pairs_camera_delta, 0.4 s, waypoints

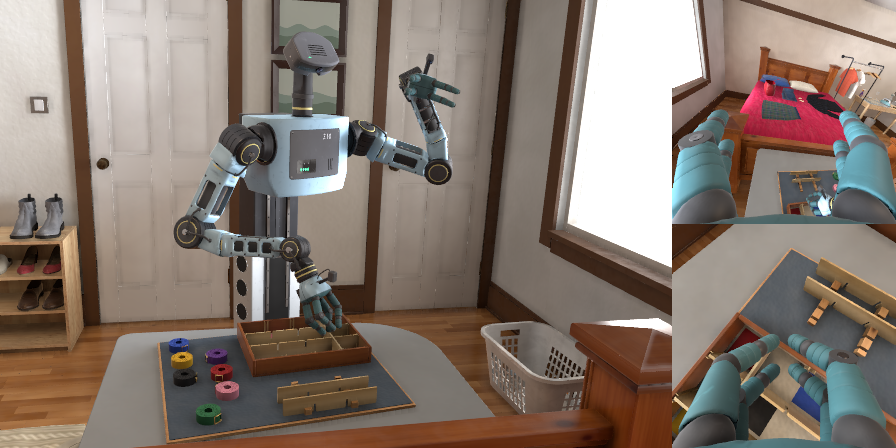R -16 264 1520, 41 90 -13, -60 16 -78, 8, tips 19 -12 131, 19 12 131, -19 12 131, -19 -12 131. L 261 -360 1609, 12 36 -92, -96 -21 -20, 112, tips 19 66 131, 19 -66 131, -19 -66 131, -19 66 131. Base. Camera 739, 4 -97 -24

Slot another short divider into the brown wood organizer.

R: position x=+0 y=+13 z=-55 rotation rx=+1.2 ry=-18.5 rz=-5.3 grip=+1 index index_x=+0 index_y=+0 index_z=+0 middle middle_x=+0 middle_y=-1 middle_z=+0 ring ring_x=+0 ring_y=+0 ring_z=+0 | L: position x=+0 y=+0 z=+0 | base forward=+0 left=+0 turn_left=+0.0
